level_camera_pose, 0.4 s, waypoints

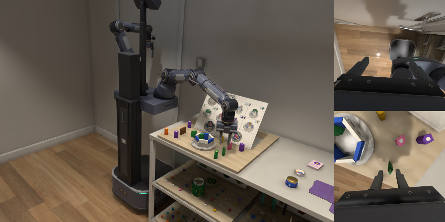R 353 679 1296, 0 100 1, 98 0 -19, 34. L -160 376 2314, 0 100 0, 74 0 -67, 110. Base. Camera 776, 1 36 93, 100 -4 0
R588670574500600501598500481034 L460594829500600500574500433110 B500500500

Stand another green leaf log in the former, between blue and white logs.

R589677573500600500598500481034
